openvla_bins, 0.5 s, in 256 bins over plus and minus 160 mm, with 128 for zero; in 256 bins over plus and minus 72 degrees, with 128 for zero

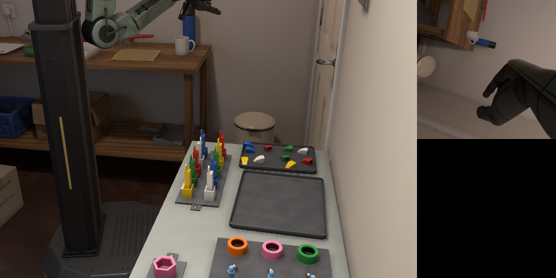R 24 -523 1813, 80 24 55, -43 -41 81, 11, tips 19 35 149, 21 78 150, 8 52 89, -13 48 80. Base. Camera 617, 1 -91 -42

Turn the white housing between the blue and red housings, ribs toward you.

128 128 128 128 128 128 23 128 128 128 128 128 128 128 128 128 128 128 128 128 128 106
